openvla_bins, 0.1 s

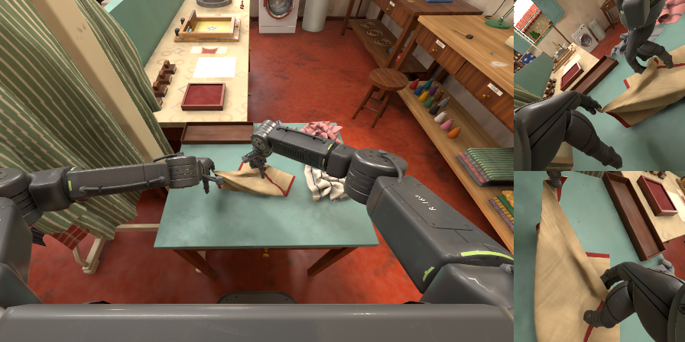R 9 8 747, 21 81 54, -45 -41 79, 34, tips 13 14 105, 20 61 105, 5 61 105, -8 34 55, -18 33 50. L -157 25 658, 0 58 82, -1 82 -58, 75, tips 12 5 105, 20 -83 106, 5 -83 105, -8 -34 55, -18 -33 50. Base. Head 0 54. Camera 1439, 0 -58 -82

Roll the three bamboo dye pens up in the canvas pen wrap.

128 128 129 128 128 128 79 128 129 128 128 127 128 128 127 128 128 128 128 128 128 128 128 128 128 128 128 128 238 128 128 128 128 128 128 128 128 128 128 128 128 128 128 128 128 128 128 128 128
